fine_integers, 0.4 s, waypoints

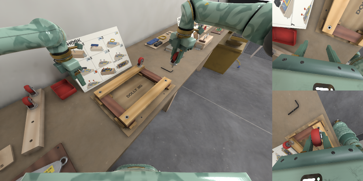R 613 -214 201, 0 -1 -100, -87 -50 0, 28. L 488 283 164, 0 -1 -100, -59 -81 1, 63. Base. Head 0 50. Camera 138 0 501, 64 0 -77, 0 -100 0
61281,-21397,20061,27152,-15706,56,2849,48845,28325,16365,29767,-9782,74,6349,0,0,0,-10,8721

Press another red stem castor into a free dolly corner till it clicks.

61258,-21409,20129,27149,-15704,63,31,49602,40344,16080,31309,-2127,45,6349,-1,2,2,-13,8714
